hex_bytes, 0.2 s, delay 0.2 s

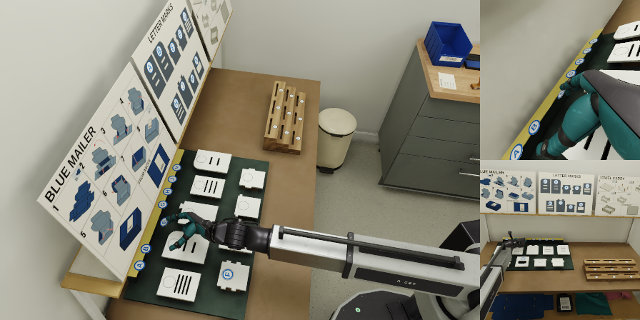R -190 1039 612, -88 40 -26, -22 15 96, 93, tips 15 -10 122, 24 103 119, 6 105 123, -9 31 78, -18 32 71. Base. Camera 1139, 2 75 67, 100 -3 0

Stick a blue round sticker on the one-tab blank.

6F89675CC7D874C82A000800800800800800800800800800800800800800800800800800800
